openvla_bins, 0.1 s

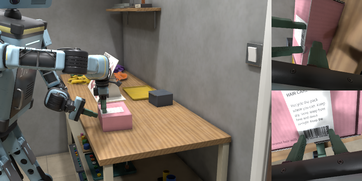R -163 94 1492, 2 96 27, 23 25 -94, 51. L -206 124 1489, 89 34 29, -40 90 16, 0. Base. Camera 572, -2 -96 -27

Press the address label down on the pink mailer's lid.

129 118 125 128 128 127 139 124 124 126 129 126 129 93 128 128 128
